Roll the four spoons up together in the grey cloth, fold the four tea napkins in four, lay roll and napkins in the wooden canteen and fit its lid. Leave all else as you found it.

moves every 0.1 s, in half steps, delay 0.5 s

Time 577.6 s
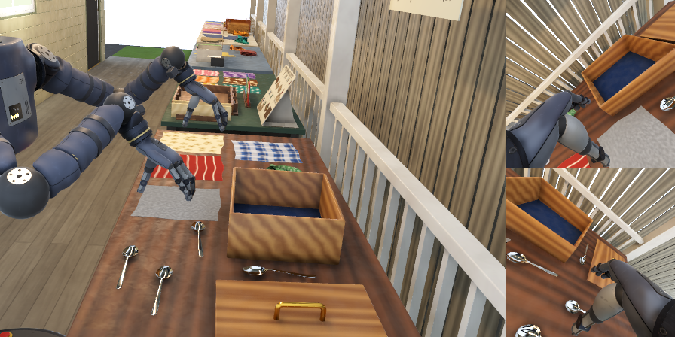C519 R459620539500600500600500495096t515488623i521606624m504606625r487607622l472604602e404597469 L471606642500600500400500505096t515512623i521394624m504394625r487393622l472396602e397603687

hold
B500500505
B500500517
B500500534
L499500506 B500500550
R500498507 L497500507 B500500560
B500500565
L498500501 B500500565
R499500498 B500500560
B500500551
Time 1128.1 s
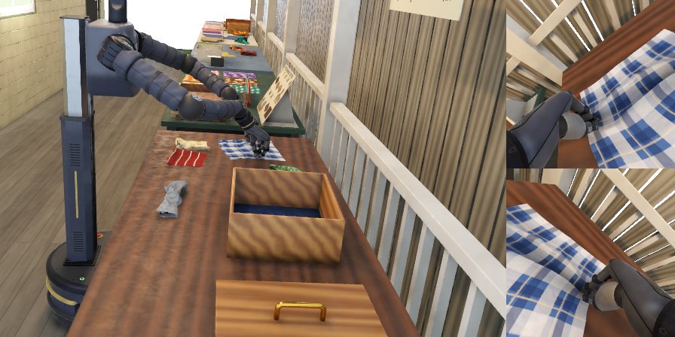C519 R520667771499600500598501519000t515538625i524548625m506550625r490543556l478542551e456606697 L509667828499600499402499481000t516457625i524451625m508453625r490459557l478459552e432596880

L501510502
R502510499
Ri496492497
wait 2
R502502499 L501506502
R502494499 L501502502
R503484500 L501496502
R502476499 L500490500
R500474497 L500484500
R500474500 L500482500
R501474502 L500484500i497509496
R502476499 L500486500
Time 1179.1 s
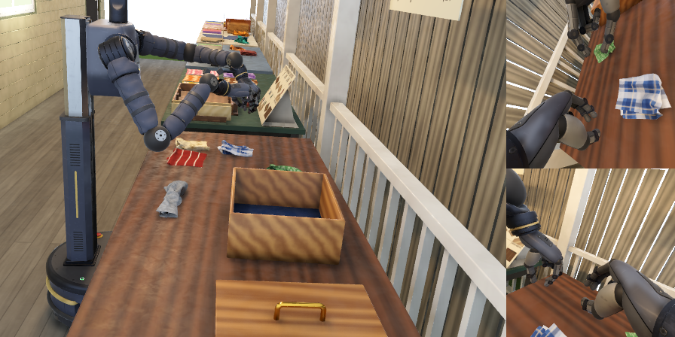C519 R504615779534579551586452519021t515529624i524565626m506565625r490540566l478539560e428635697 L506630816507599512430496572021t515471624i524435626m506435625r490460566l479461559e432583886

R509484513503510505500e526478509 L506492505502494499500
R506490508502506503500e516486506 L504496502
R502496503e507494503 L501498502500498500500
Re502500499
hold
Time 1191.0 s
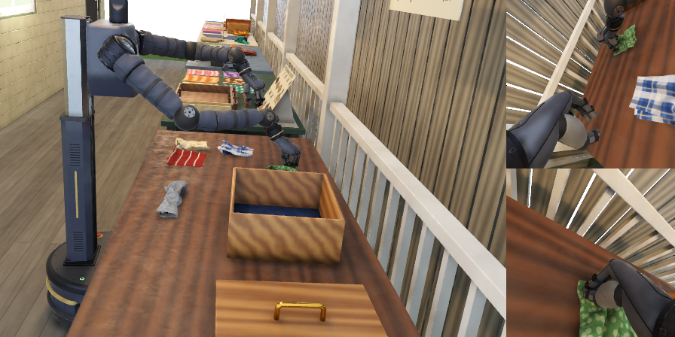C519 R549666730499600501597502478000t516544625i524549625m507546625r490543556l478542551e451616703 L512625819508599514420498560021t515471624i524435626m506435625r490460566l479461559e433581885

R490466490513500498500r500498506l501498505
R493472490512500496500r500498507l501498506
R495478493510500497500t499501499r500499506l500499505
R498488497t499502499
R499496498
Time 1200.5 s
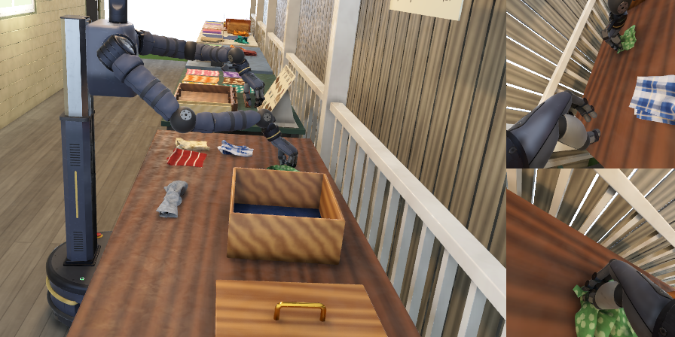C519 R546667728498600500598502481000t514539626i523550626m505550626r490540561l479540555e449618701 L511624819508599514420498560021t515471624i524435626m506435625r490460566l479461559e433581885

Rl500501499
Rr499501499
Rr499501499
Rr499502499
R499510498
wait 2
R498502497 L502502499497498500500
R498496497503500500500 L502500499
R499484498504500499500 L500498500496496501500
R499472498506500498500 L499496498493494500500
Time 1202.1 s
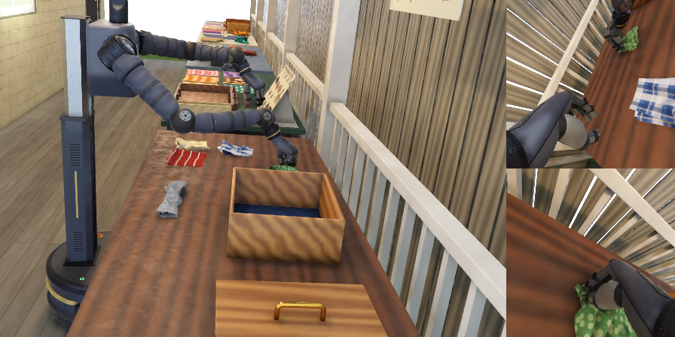C519 R546665728498600502598502481000t514539626i523550626m505550626r490543556l478542551e448618700 L511624819508599511418500558021t515471624i524435626m506435625r490460566l479461559e433581885

R491438501518504494500 L497492495479484498500
R488436504520504493500 L497492495476482500500
R488436504523504494500 L497492495476480500500
R485438503523504494500 L497492495474480499500
R485440506523504494500 L497492492474480499500
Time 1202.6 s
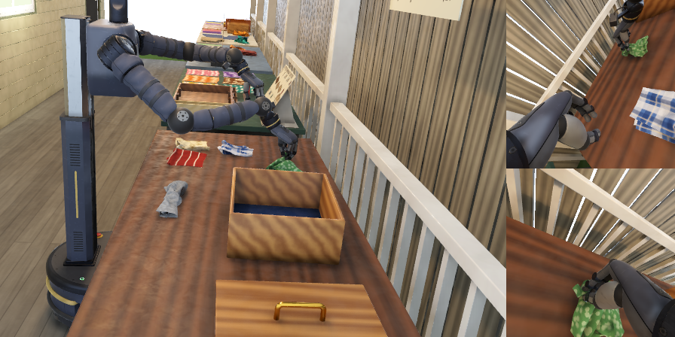C519 R545654728502599511598501480000t514539626i523550626m505550626r490543556l478542551e447617695 L511623818508600502414506551021t515471624i524435626m506435625r490460566l479461559e430582887

R486438505523504494500 L497492495474480499500
R486438505523504494500 L495494493473480500500
R485440506523504494500e494500485 L497492492473480500500
R484440509523502494500 L495494493474480499500
R484438509523502494500 L495494493474480499500
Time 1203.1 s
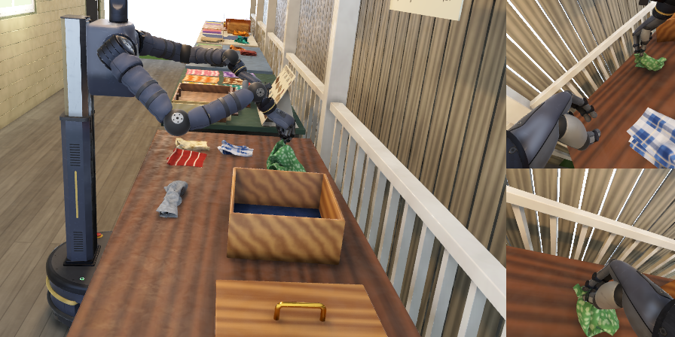C519 R542635730509594532597499475000t514539626i523550626m505550626r490543556l478542551e445618690 L510621815511597478406517530021t515471624i524435626m506435625r490460566l479461559e426586890

R482440513523504494500 L495492493474480499500
R483442517520504493500 L495492493474478499500
R482444520520504493500 L495494493473478500500
R482444523520504493500 L494494492472480498500
R480446524518502494500 L496494491474480499500e485528496
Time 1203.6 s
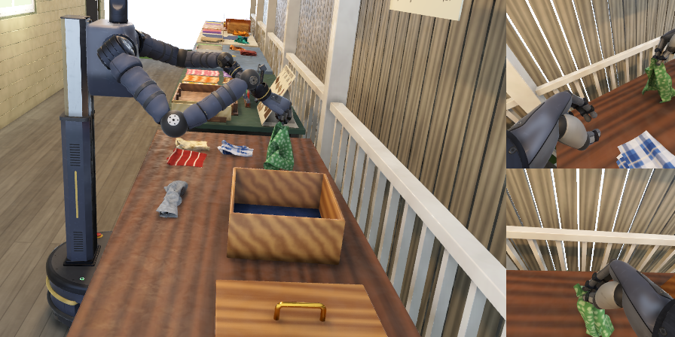C519 R538617733517585551596498472000t514539626i523550626m505550626r490543556l478542551e443618687 L509619813518589457403522506021t515471624i524435626m506435625r490460566l479461559e421591892

R480446524518502494500 L496494491474480499500e488528494
R481446526518502494500 L494494492474480499500
R480446527519502496500 L494496492474480499500
R480444527518504494500 L496496491474480499500
R480446527518504494500 L496494491474480499500
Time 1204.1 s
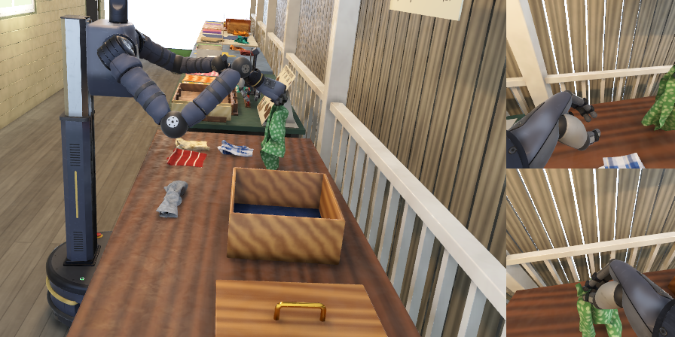C519 R533600739524572565595498468000t514539626i523550626m505550626r490543556l478542551e443620689 L508616810529575441404521480021t515471624i524435626m506435625r490460566l479461559e417599892

R480450524517502496500 L494494492476480500500
R484454522517502496500 L494496492477482499500
R485456520514502495500 L497496492479484498500
R486462518512502496500 L497496492482486498500
R487468517512502496500 L498496494484488499500
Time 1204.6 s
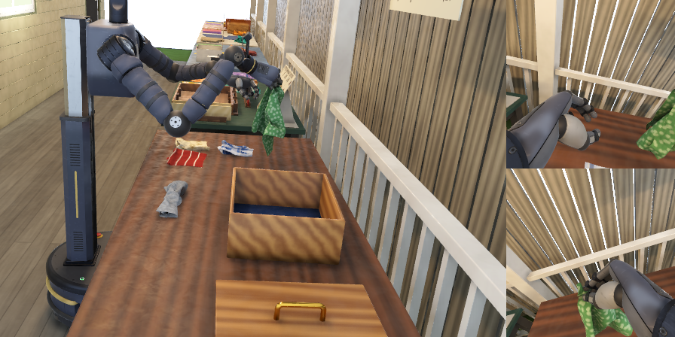C519 R528585746530558576593499464000t514539626i523550626m505550626r490543556l478542551e445620693 L508614807542559431411515458021t515471624i524435626m506435625r490460566l479461559e413609889

R490474514510502497500 L497498495487490499500
R491478511508502497500 L497498495490492500500
R493482507 L498498497491494501500
R496488505504500499500 L499498498494496499500
R498494504 L499498498497498500500
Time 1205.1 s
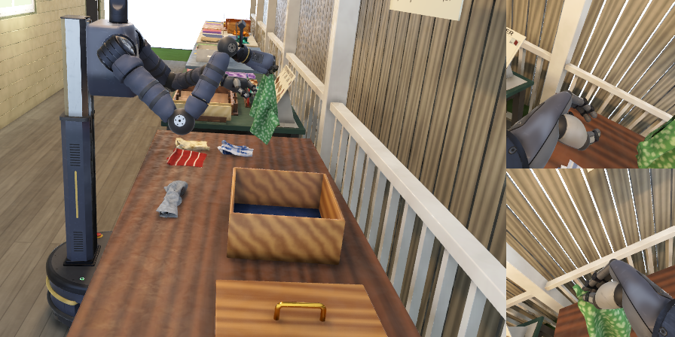C519 R524572752534546582593500462000t514539626i523550626m505550626r490543556l478542551e447619699 L507612805554544428419505442021t515471624i524435626m506435625r490460566l479461559e410619882

hold
hold
hold
hold
hold
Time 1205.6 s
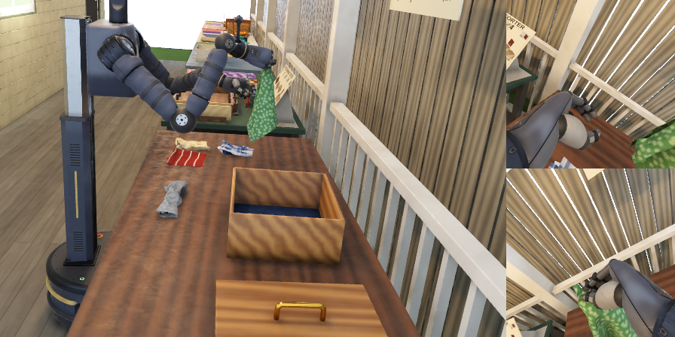C519 R522567755535540585592501461000t514539626i523550626m505550626r490543556l478542551e448619702 L507611805558538428422500437021t515471624i524435626m506435625r490460566l479461559e409624878

hold
hold
L500500500
hold
hold
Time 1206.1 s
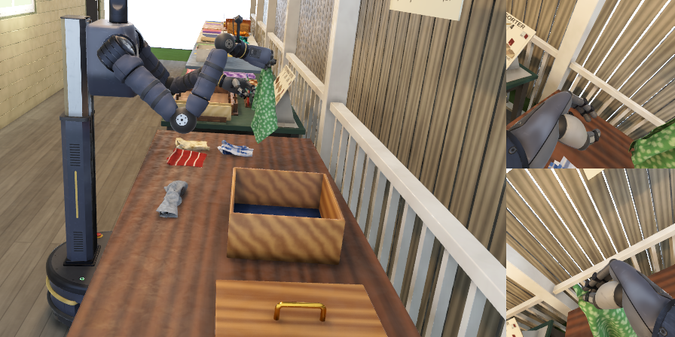C519 R522567755535540585592501461000t514539626i523550626m505550626r490543556l478542551e448619702 L507611805558538428422500437021t515471624i524435626m506435625r490460566l479461559e409624878

hold
hold
hold
hold
hold
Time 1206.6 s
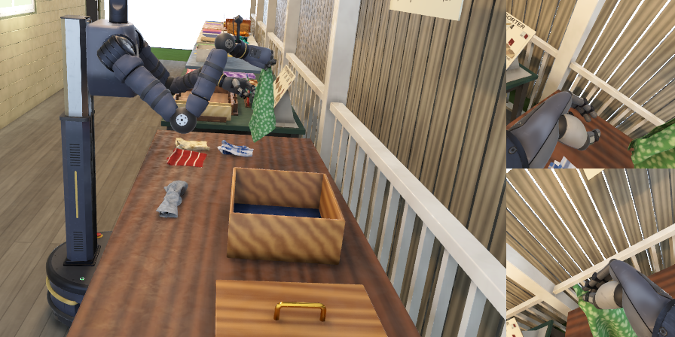C519 R522567755535540585592501461000t514539626i523550626m505550626r490543556l478542551e448619702 L507611805558538428422500437021t515471624i524435626m506435625r490460566l479461559e409624878

hold
L500500500
hold
hold
hold
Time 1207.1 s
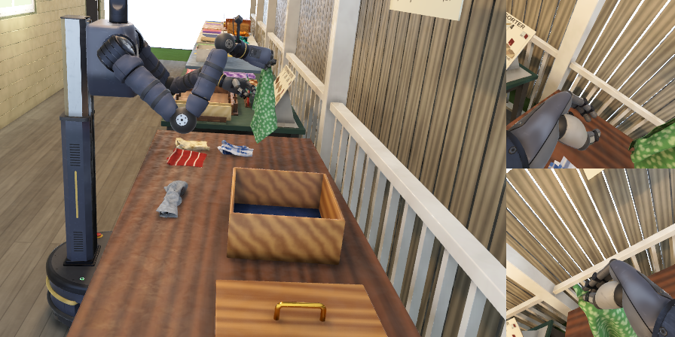C519 R522567755535540585592501461000t514539626i523550626m505550626r490543556l478542551e448619702 L507611805558538428422500437021t515471624i524435626m506435625r490460566l479461559e409624878

hold
hold
hold
hold
hold
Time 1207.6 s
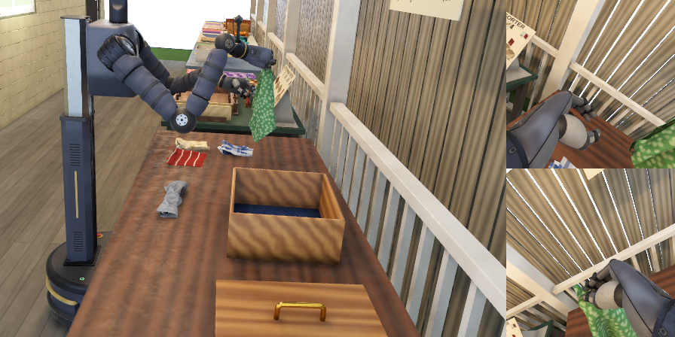C519 R522567755535540585592501461000t514539626i523550626m505550626r490543556l478542551e448619702 L507611805558538428422500437021t515471624i524435626m506435625r490460566l479461559e409624878

hold
hold
hold
hold
hold
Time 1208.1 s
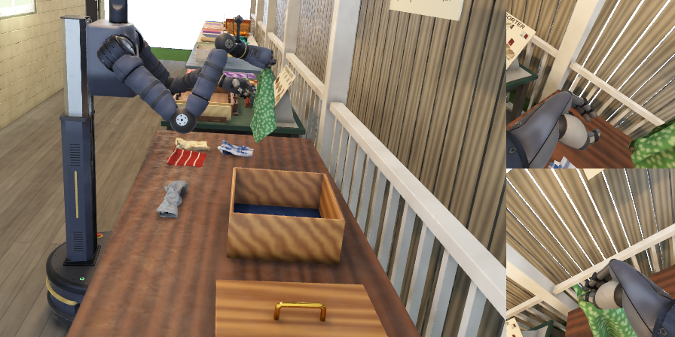C519 R522567755535540585592501461000t514539626i523550626m505550626r490543556l478542551e448619702 L507611805558538428422500437021t515471624i524435626m506435625r490460566l479461559e409624878

hold
hold
hold
hold
hold
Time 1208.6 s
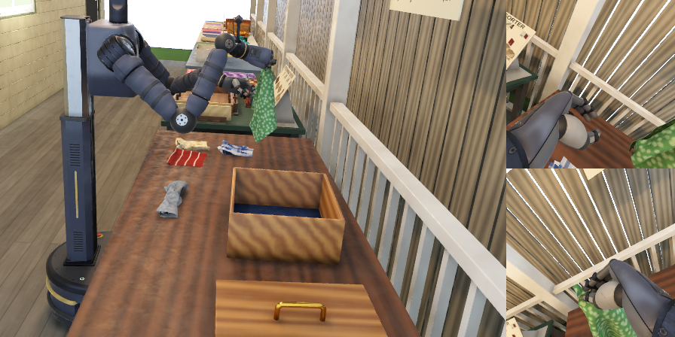C519 R522567755535540585592501461000t514539626i523550626m505550626r490543556l478542551e448619702 L507611805558538428422500437021t515471624i524435626m506435625r490460566l479461559e409624878

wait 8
L502504496500502500500t500502500i500498500m500498500e504494502
L507506493
L512510489499504498500
L514514485499508498500
L519516482497508500500
L522518479496508498500
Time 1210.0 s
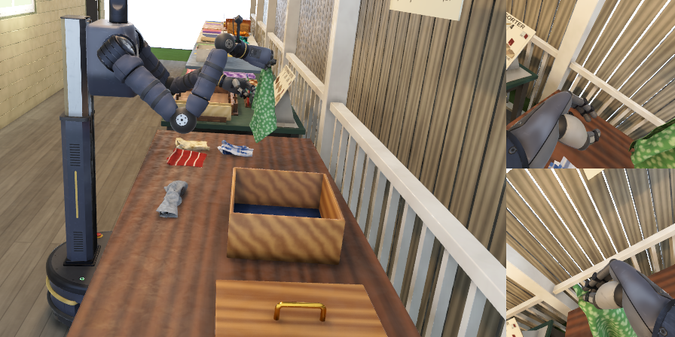C519 R522567755535540585592501461000t514539626i523550626m505550626r490543556l478542551e448619702 L507611805558538428422500437021t515471624i524435626m506435625r490460566l479461559e409624878

L523520476498510497500
L523522476498510497500
L521520478497510500500
L520518480497510500500
L517516483499508498500
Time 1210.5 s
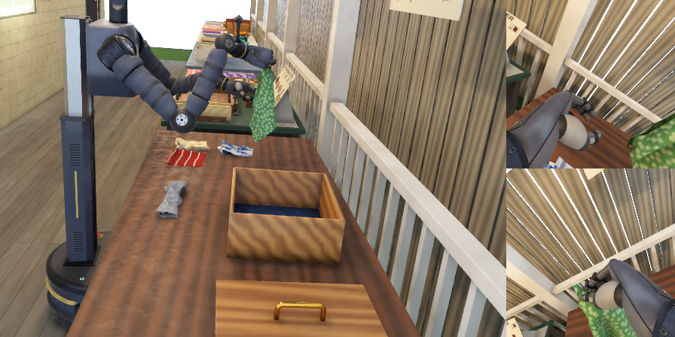C519 R522567755535540585592501461000t514539626i523550626m505550626r490543556l478542551e448619702 L510614801555537425419500441024t515473624i524434626m506434625r490460566l479461559e411624877

L514514485499506498500
L510510490499504498500
L507506493499504498500
hold
hold
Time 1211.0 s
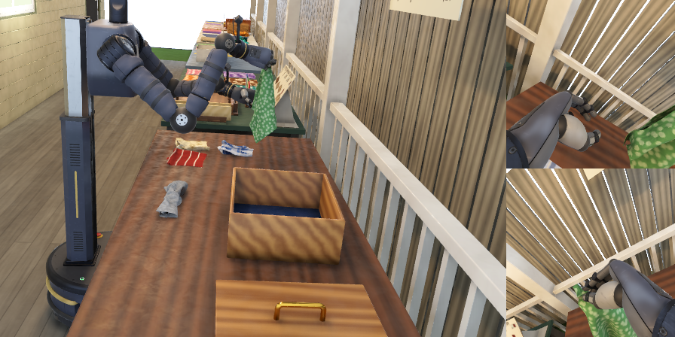C519 R522567755535540585592501461000t514539626i523550626m505550626r490543556l478542551e448619702 L516620794548533419414500449024t515473624i524434626m506434625r490460566l479461559e414625873

hold
L500500500
Lt500499500i500501500
L498502494495498496500t500494499i500503499m500502499r500500499
L493504487488494494500t500499500i500501500m500501500r500499500e483528476
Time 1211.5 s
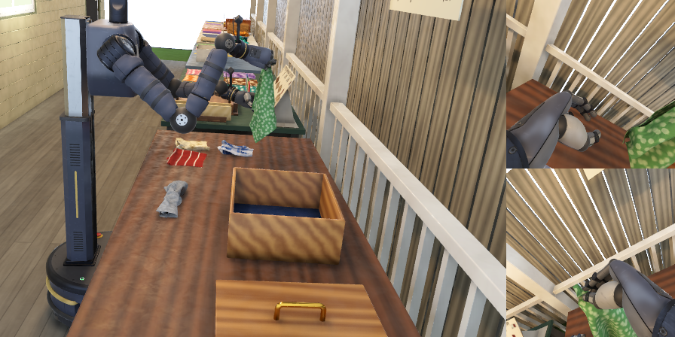C519 R522567755535540585592501461000t514539626i523550626m505550626r490543556l478542551e448619702 L519622791545532416412501453024t515473624i524434626m506434625r490460566l479461559e416625871

L490506483484492492500t500494498i500503499m500503499r500500499e472542461
L488506479482490488500t501490497i499505499m500505499r500500497l500500497e462554444
L488508479481490487500t500501500i500500501m500500501r500500501l500500501e455558431
L489506478480490485500i500498501m500499501r500500501l500500501e451556422
L489508478480490485500t499507502
L489508478479490488500
L489506478479490488500
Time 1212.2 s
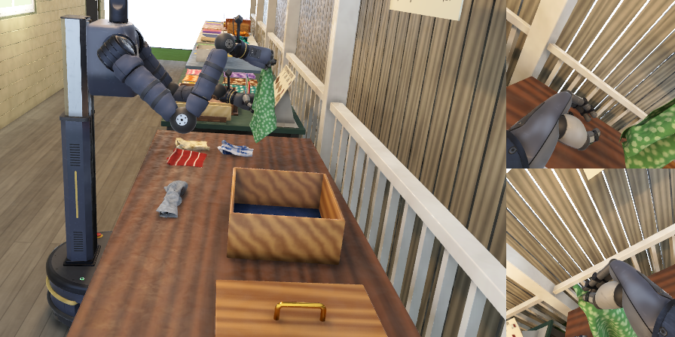C519 R522567755535540585592501461000t514539626i523550626m505550626r490543556l478542551e448619702 L518623790548526416413501450020t515470624i524435625m506435625r490460566l479461559e412630866

L489506478482490488500
L490506483485490489500
L493506487490492493500
L497504495495496496500
hold
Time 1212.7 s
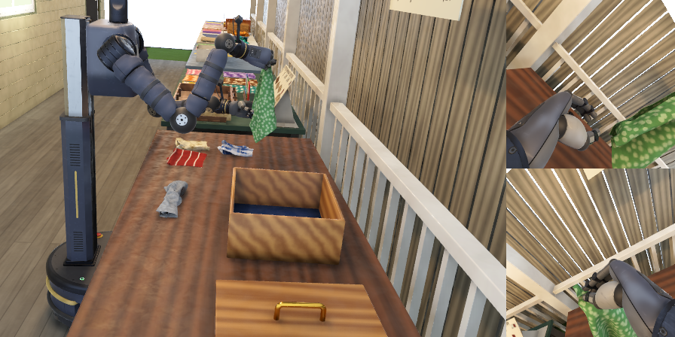C519 R522567755535540585592501461000t514539626i523550626m505550626r490543556l478542551e448619702 L515624783558501419419501442020t515471624i523435626m506436625r490460566l478461560e399644844

hold
hold
hold
hold
hold
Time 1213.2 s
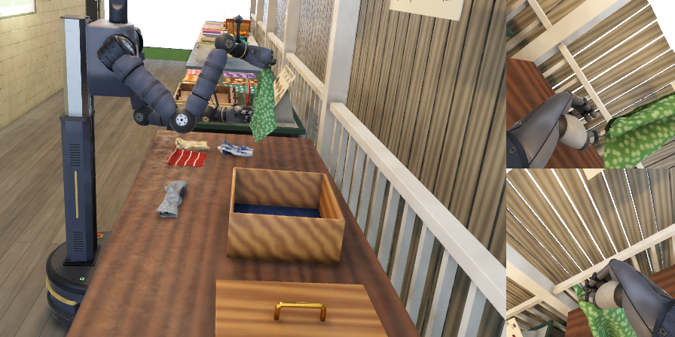C519 R522567755535540585592501461000t514539626i523550626m505550626r490543556l478542551e448619702 L513625779563487424423500436021t515471624i523435626m506436625r490460566l478461560e390648823

hold
hold
hold
hold
hold
